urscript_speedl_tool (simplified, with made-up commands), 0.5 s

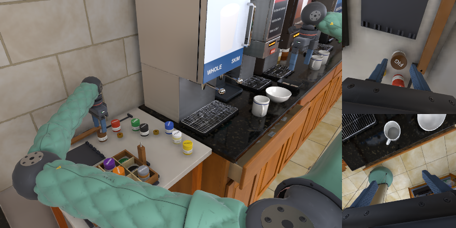R 560 388 1012, 0 100 0, 82 0 58, 110. L -343 643 918, 0 100 0, -72 0 70, 56. Base. Camera 717, -1 53 85, 100 2 0

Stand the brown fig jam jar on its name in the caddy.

right: speedl(in_tool([0.001, 0.000, 0.000, 0.00, 0.00, 0.00]), a=5)
right: rq_move(0)
left: speedl(in_tool([-0.002, 0.000, 0.045, 0.00, 0.00, 0.00]), a=5)
left: rq_move(126)
set_base([0.000, 0.000, 0.000])
